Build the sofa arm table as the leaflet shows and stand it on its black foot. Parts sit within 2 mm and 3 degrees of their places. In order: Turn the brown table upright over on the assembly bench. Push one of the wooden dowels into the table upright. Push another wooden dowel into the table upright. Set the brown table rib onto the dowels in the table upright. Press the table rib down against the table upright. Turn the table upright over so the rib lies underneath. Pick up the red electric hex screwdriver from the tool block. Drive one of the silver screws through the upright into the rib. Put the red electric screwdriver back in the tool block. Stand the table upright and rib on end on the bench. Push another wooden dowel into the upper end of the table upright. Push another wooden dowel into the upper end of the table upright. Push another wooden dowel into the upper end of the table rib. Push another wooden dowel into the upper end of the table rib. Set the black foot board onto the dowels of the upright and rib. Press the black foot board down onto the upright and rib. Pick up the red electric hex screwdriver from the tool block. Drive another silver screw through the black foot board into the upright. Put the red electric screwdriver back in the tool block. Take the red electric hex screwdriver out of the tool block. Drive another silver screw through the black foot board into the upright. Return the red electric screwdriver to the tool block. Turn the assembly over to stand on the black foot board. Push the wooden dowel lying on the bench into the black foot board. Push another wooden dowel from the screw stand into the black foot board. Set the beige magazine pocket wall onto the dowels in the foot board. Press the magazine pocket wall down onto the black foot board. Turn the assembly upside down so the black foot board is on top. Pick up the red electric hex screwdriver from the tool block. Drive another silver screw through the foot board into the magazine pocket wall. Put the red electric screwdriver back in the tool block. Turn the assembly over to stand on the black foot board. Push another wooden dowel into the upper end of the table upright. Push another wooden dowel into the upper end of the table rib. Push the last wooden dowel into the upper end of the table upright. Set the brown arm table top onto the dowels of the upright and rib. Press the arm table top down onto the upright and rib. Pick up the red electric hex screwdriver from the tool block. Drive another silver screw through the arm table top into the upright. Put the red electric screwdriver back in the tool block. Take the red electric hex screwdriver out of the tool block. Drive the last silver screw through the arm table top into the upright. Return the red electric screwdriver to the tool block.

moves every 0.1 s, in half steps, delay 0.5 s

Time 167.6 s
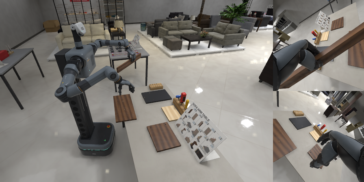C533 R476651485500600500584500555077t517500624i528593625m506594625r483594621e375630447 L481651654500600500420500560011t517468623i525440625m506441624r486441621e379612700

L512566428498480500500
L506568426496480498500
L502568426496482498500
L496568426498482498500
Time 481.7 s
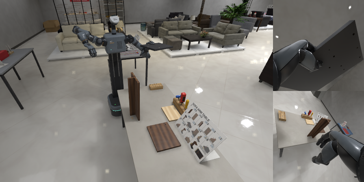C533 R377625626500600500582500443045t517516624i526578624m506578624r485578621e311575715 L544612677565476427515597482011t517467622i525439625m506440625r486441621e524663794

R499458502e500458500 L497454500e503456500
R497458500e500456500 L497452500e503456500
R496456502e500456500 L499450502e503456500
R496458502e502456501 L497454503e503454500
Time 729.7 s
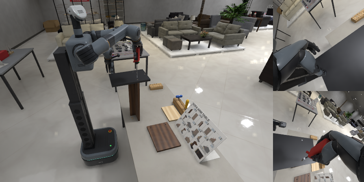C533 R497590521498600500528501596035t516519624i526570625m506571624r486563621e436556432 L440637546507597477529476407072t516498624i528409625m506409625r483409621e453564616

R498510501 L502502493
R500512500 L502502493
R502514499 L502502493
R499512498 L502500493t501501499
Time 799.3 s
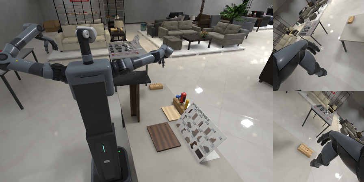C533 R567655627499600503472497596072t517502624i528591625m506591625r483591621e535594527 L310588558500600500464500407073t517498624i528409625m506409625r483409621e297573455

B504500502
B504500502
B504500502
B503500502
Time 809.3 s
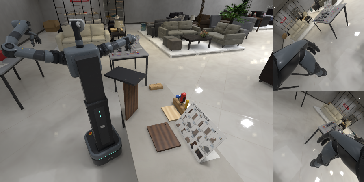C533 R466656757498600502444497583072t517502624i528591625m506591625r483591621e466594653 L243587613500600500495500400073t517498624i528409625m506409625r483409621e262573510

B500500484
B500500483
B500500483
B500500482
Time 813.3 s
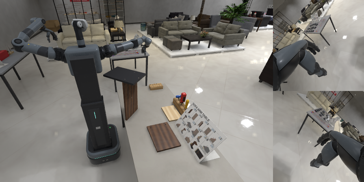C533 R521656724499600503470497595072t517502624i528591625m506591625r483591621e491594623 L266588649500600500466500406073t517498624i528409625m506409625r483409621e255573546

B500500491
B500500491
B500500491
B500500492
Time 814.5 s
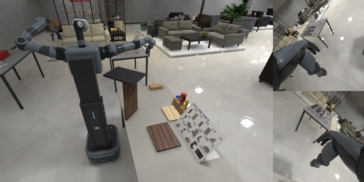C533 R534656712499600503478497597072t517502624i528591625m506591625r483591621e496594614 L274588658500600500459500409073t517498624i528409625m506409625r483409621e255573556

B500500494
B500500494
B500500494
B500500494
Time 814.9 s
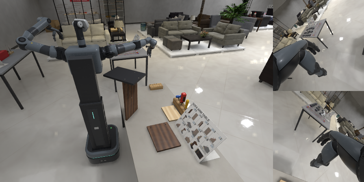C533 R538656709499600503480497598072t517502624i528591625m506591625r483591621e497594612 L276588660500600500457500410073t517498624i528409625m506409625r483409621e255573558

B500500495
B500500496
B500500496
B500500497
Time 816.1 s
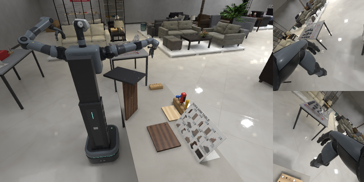C533 R544656702499600503484497599072t517502624i528591625m506591625r483591621e499594607 L281588665500600500453500412073t517498624i528409625m506409625r483409621e255573563

R507502496 B500500443
R507502496 L509498499 B500500436
B500500433
L502500499 B500500436
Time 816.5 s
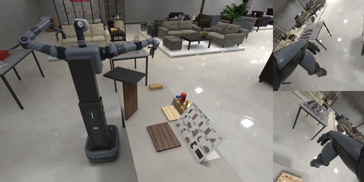C533 R548655696499600503487497599072t517502624i528591625m506591625r483591621e501594603 L284588668500600500450500413073t517498624i528409625m506409625r483409621e255573568

L497500500 B500500444
B500500458
L494500500 B500500474
R497500503
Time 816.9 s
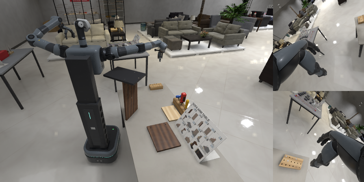C533 R573656662500600503506497600072t517502624i528591625m506591625r483591621e508594579 L308588684500600500435500424073t517498624i528409625m506409625r483409621e260573591

R495500506 L494502500 B500500499
R496498504 B500500500
B500500496
B500500493
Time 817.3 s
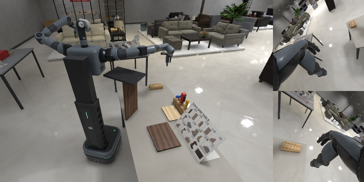C533 R586656634500600504520497598072t517502624i528591625m506591625r483591621e511594561 L327587692499600500425500434073t517498624i528409625m506409625r483409621e267573607

L501498499 B500500491
B500500490
B500500489
B500500487
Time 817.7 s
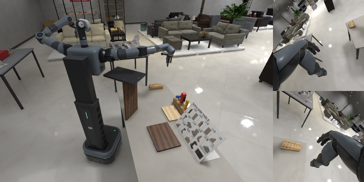C533 R586655634500600503520497598072t517502624i528591625m506591625r483591621e511594560 L326588693500600500425500434073t517498624i528409625m506409625r483409621e267573607

B500500487
B500500486
B500500485
B500500484
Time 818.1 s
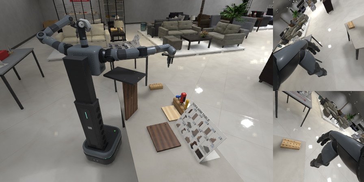C533 R588656628500600503523497597072t517502624i528591625m506591625r483591621e511594557 L331588694500600500423500436073t517498624i528409625m506409625r483409621e268573610

B500500483
B500500483
L500500500 B500500483
B500500483
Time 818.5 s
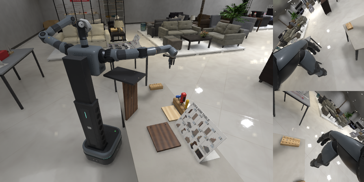C533 R591655620500600503526497596072t517502624i528591625m506591625r483591621e511594553 L336588696500600500421500439073t517498624i528409625m506409625r483409621e270573614

B500500483
B500500483
B500500483
B500500483
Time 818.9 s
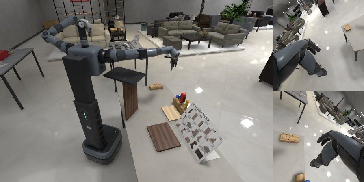C533 R594656609501600503531497595072t517502624i528591625m506591625r483591621e511594546 L343588698500600500418500443073t517498624i528409625m506409625r483409621e273573619

B500500484
B500500486
B500500487
B500500487
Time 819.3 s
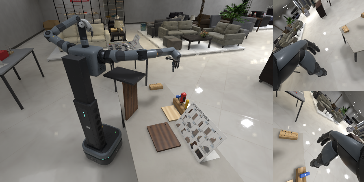C533 R597656598501600503536497593072t517502624i528591625m506591625r483591621e510594539 L351588699500600500415500448073t517498624i528409625m506409625r483409621e277573625

B500500488
B500500490
B500500492
B500500493
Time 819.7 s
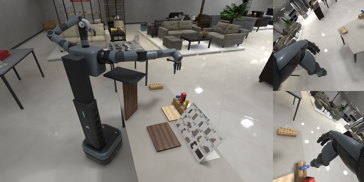C533 R599656586501600503541497591072t517502624i528591625m506591625r483591621e509594532 L359588701500600500412500452073t517498624i528409625m506409625r483409621e281573631

B500500494
B500500496
hold
hold
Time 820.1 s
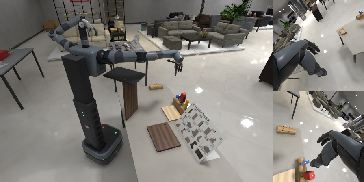C533 R600656579501600503544497590072t517502624i528591625m506591625r483591621e508594527 L363588701500600500411500455073t517498624i528409625m506409625r483409621e284573634

B500500500
B500500499
B500500498
B500500498
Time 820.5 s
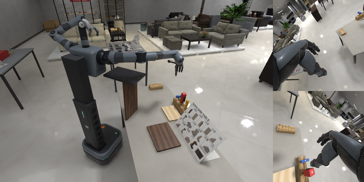C533 R600656576501600503545497589072t517502624i528591625m506591625r483591621e508594526 L365588701500600500410500456073t517498624i528409625m506409625r483409621e285573635

B500500497
B500500496
B500500495
B500500495
B500500495
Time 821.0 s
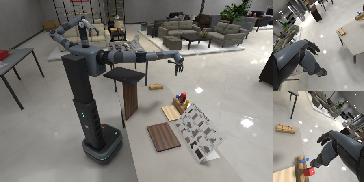C533 R600656576501600503545497589072t517502624i528591625m506591625r483591621e508594525 L366588702500600500410500456073t517498624i528409625m506409625r483409621e285573635

B500500495
B500500494
B500500493
B500500493
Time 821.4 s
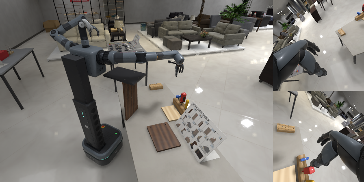C533 R600656573501600503547497588072t517502624i528591625m506591625r483591621e507594524 L368588702500600500409500458073t517498624i528409625m506409625r483409621e286573636

B500500493
B500500493
B500500492
B500500492
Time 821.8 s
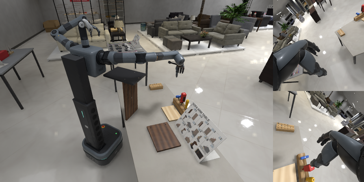C533 R600656569501600503548497588072t517502624i528591625m506591625r483591621e507594521 L370588702500600500409500459073t517498624i528409625m506409625r483409621e288573638

B500500491
B500500491
B500500491
B500500492
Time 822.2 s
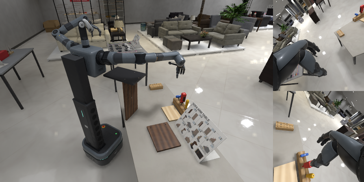C533 R601656565501600503550497587072t517502624i528591625m506591625r483591621e506594519 L373588702500600500408500461073t517498624i528409625m506409625r483409621e289573640

B500500492
B500500491
R500500500 B500500491
B500500491
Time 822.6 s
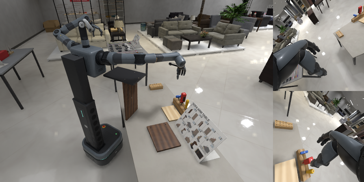C533 R601656559501600503552497585072t517502624i528591625m506591625r483591621e505594516 L377588702500600500407500464073t517498624i528409625m506409625r483409621e292573642

B500500491
B500500491
B500500491
B500500492
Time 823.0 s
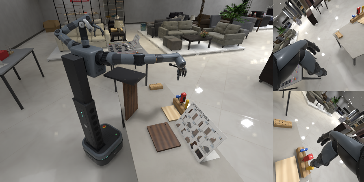C533 R601655552501600503555497584072t517502624i528591625m506591625r483591621e504594512 L382588702500600500406500466073t517498624i528409625m506409625r483409621e294573645

B500500492
B500500493
B500500493
B500500493
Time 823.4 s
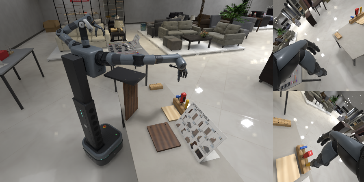C533 R601656546501600503557497582072t517502624i528591625m506591625r483591621e503594508 L386588702500600500405500469073t517498624i528409625m506409625r483409621e297573647

B500500493
B500500494
B500500494
B500500495
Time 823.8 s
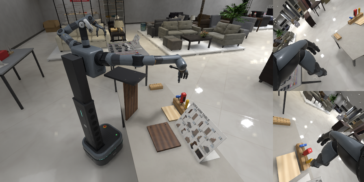C533 R601655542502600503559497581072t517502624i528591625m506591625r483591621e502594506 L389588702500600500404500471073t517498624i528409625m506409625r483409621e299573649

B500500495
B500500496
B500500496
B500500497
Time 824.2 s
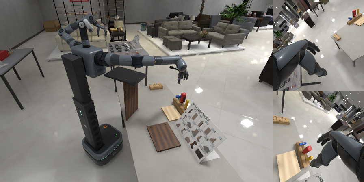C533 R600656537502600503560497580072t517502624i528591625m506591625r483591621e501594503 L392588702500600500404500473073t517498624i528409625m506409625r483409621e301573650

B500500497
hold
B500500499
hold
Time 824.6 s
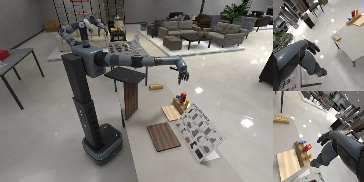C533 R600655534502600503561497579072t517502624i528591625m506591625r483591621e500594502 L394588702500600500403500474073t517498624i528409625m506409625r483409621e302573652

B500500499
B500500498
B500500496
B500500494
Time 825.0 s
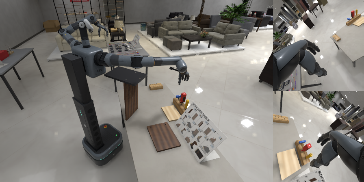C533 R600656533502600503562497578072t517502624i528591625m506591625r483591621e500594501 L395588702500600500403500475073t517498624i528409625m506409625r483409621e303573652

B500500491
B500500488
B500500487
B500500486
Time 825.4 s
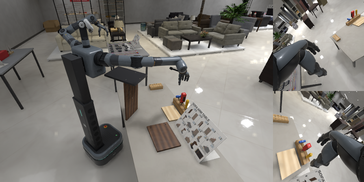C533 R600655531502600503562497578072t517502624i528591625m506591625r483591621e500594500 L396588701500600500403500475073t517498624i528409625m506409625r483409621e303573652

B500500485
B500500484
B500500483
B500500483
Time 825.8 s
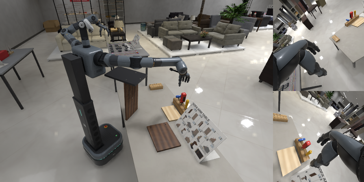C533 R599655525502600503565497576072t517502624i528591625m506591625r483591621e498594498 L400588701500600500402500478073t517498624i528409625m506409625r483409621e306573654

B500500483
B500500484
B500500485
B500500487
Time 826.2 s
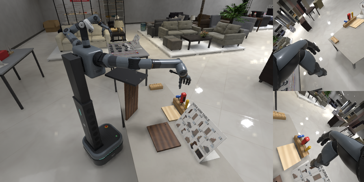C533 R598655515502600503568497573072t517502624i528591625m506591625r483591621e496594492 L407588700500600500402500483073t517498624i528409625m506409625r483409621e310573657

B500500488
B500500490
B500500492
B500500494
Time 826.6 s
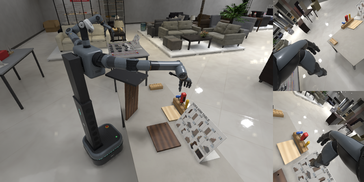C533 R595656503502600503572497569072t517502624i528591625m506591625r483591621e492594485 L415588698500600500401500488073t517498624i528409625m506409625r483409621e317573662

B500500496
hold
B500500499
B500500497
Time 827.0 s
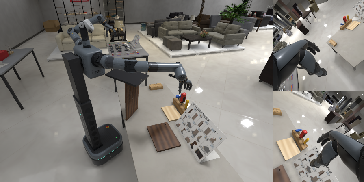C533 R593656496502600503574497567072t517502624i528591625m506591625r483591621e489594481 L420588697500600500400500491073t517498624i528409625m506409625r483409621e321573663

B500500495
B500500492
B500500489
B500500487
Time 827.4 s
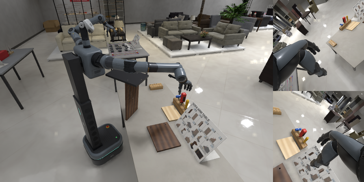C533 R593656494502600503575497566072t517502624i528591625m506591625r483591621e489594480 L421588696500600500400500492073t517498624i528409625m506409625r483409621e322573664

B500500486
B500500486
B500500485
B500500484
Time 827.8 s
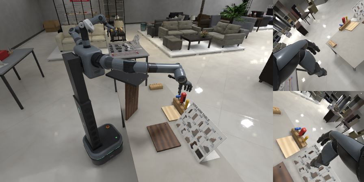C533 R592655491502600502576497565072t517502624i528591625m506591625r483591621e488594479 L423588696500600500400500494073t517498624i528409625m506409625r483409621e323573665

B500500483
B500500483
B500500483
B500500484
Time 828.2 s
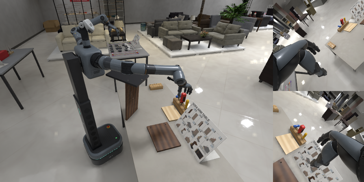C533 R589656481502600502579497562072t517502624i528591625m506591625r483591621e485594475 L429588694500600500400500498073t517498624i528409625m506409625r483409621e328573667

B500500485
B500500487
B500500488
B500500489
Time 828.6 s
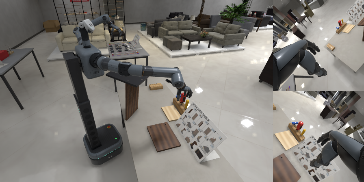C533 R585656471502600502582497558072t517502624i528591625m506591625r483591621e481594469 L436588691500600500400500503073t517498624i528409625m506409625r483409621e333573669

B500500491
B500500493
B500500495
hold
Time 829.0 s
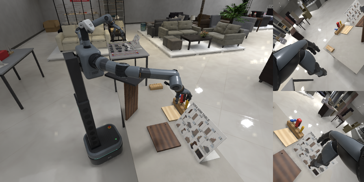C533 R581655462503600502584497554072t517502624i528591625m506591625r483591621e477594465 L442588688500600500400500508073t517498624i528409625m506409625r483409621e339573671

B500500495
B500500485
B500500468
R499502494 L504500496 B500500451
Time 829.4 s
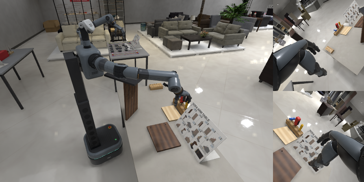C533 R579656456503600502586497552072t517502624i528591625m506591625r483591621e474594462 L446588686500600500401500510073t517498624i528409625m506409625r483409621e342573673

B500500439
R499502492 B500500433
L501498496 B500500433
B500500436
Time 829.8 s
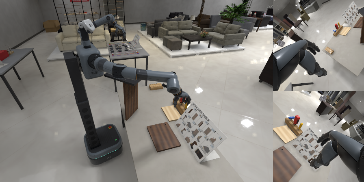C533 R575655451503600502587497549072t517502624i528591625m506591625r483591621e472594460 L450588685500600500401500513073t517498624i528409625m506409625r483409621e345573673

B500500443
B500500455
L499500503 B500500470
R504500503 L499500503 B500500487
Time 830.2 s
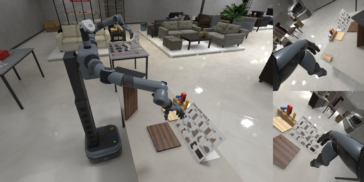C533 R553656415503600502595497532072t517502624i528591625m506591625r483591621e455594446 L474588669500600500405500531073t517498624i528409625m506409625r483409621e366573678

R504500504 L498500505
R503498505
hold
hold
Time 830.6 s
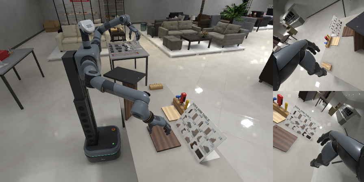C533 R528656389503600501599497516072t517502624i528591625m506591625r483591621e434594434 L491588652500600500411500546073t517498624i528409625m506409625r483409621e388573678

R499500498
hold
hold
hold
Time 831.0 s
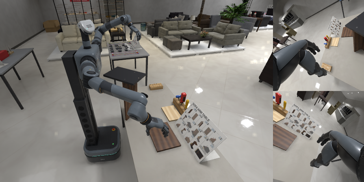C533 R527655388503600501599497515072t517502624i528591625m506591625r483591621e432595433 L492588652500600500412500547073t517498624i528409625m506409625r483409621e391573678

hold
hold
B499500496
B499500489
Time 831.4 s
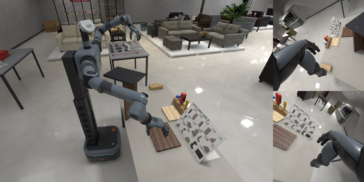C533 R527656388503600501599497515072t517502624i528591625m506591625r483591621e432595433 L492588651500600500412500547073t517498624i528409625m506409625r483409621e391573678

B498500481
B497500475
R496500497 B496500470
L499498498 B495500464
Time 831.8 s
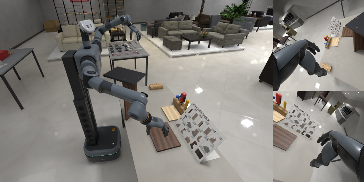C533 R527655388503600501599497515072t517502624i528591625m506591625r483591621e432595433 L492588651500600500412500548073t517498624i528409625m506409625r483409621e391573678

L499500498 B494500458
R499500498 L499500498 B494500453
B493500448
R499500498 B492500443
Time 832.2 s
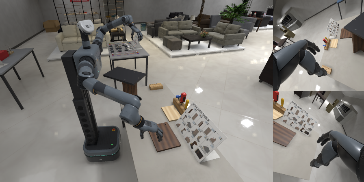C533 R516656380503600501599497510072t517502624i528591625m506591625r483591621e425595431 L496588645500600500415500552073t517498624i528409625m506409625r483409621e396573677

B492500438
L499498498 B491501434
R497500500 B491501430
B490501427
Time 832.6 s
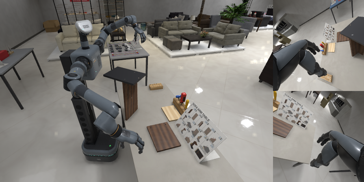C533 R485656360503600500600497494072t517502624i528591625m506591625r483591621e401595425 L506588625500600500424500565073t517498624i528409625m506409625r483409621e413573673

R497498500 B490501425
R497498500 B489501422
L499500502 B489501418
B489501417
